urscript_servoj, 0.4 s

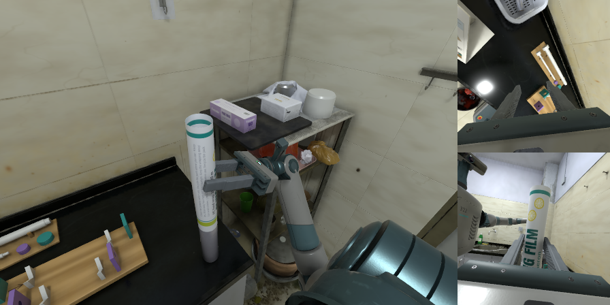R joints 5 20 30 128 128 -79 -40, 404 -232 1086, 16 94 30, 99 -17 0, 49. L joints 115 70 -103 90 -71 80 -102, 628 479 1056, 28 -29 -92, 80 -46 39, 70. Torso joints 642. Base. Head -41 35. Camera 120 -56 1384, 62 -53 -58, -65 -76 0
servoj([0.0947, 0.3539, 0.5281, 2.2372, 2.2394, -1.3826, -0.6940]) # right
rq_move(157) # right
servoj([2.0108, 1.2258, -1.7925, 1.5707, -1.2452, 1.3917, -1.7734]) # left
rq_move(116) # left
set_torso([0.642])
set_base([0.000, 0.000, 0.0000])
set_head([-0.7138, 0.6160])

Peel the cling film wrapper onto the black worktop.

servoj([0.1744, 0.4186, 0.5239, 2.2835, 2.2440, -1.2993, -0.5753]) # right
rq_move(168) # right
set_base([0.000, 0.000, 0.0003])
